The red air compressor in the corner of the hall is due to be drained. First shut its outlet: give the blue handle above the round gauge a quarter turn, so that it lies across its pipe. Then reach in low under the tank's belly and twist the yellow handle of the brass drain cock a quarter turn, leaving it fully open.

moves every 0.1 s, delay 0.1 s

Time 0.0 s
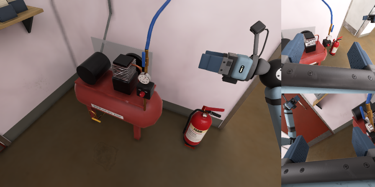C548 R546567345412507548546540579094e610626248 L389546355583507556556498417094e355613259

hold
R498501502499502499500
R495502506497505496500
R492504510495508494500
R488506514493511492500
R486506516491513491500
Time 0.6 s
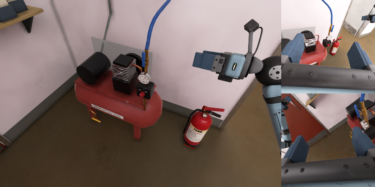C548 R543569349418516555556542572094e610624251 L389546355583507556556498417094e355613259

R485507517491513491500
R484507517492513490500
R483507518493513490460
R481507519493514491460
R479507520493514491460
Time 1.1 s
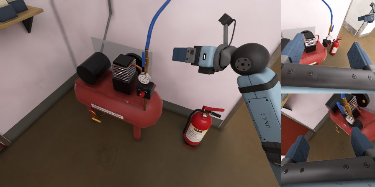C548 R534572359439539569579539548079e605620262 L389546355583507556556498417094e355613259

R478508521493514490474
R477509522493514490500
R476509523493514491500
R474509524494514491500e478479529
R472510525495514491500e490467534
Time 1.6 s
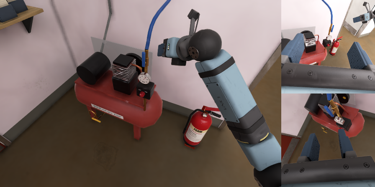C548 R521577371467557575594528520042e590614277 L389546355583507556556498417094e355613259

R473511526495514491500e496458536
R473513528496514491500e490456535
R473515530496514491500e483454534
R475519530496515492500e477454531
R480522531497515492500e472458525
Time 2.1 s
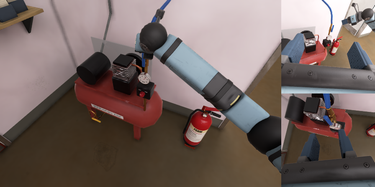C548 R506585387500567575599511490042e583592296 L389546355583507556556498417094e355613258

R488522527499513492500e472469517
R496520520499510494500e478480510
R500513511499506497500e487490505
R501506504e496496502
hold
